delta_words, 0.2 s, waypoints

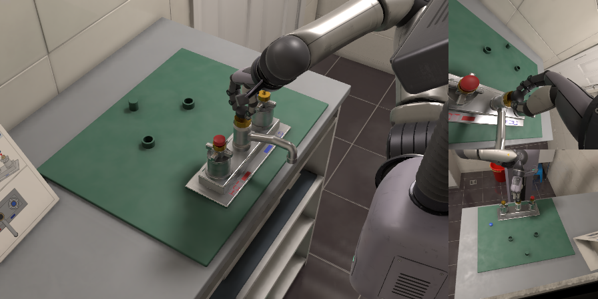R 45 675 779, 0 100 0, -53 0 85, 21, tips 12 23 104, 20 56 105, 5 56 105, -8 36 46. Camera 815, 1 71 70, 100 -1 0

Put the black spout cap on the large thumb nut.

R left 1 down 6 tipaway 0 close 15t501515496i499492498m500493498r500500500
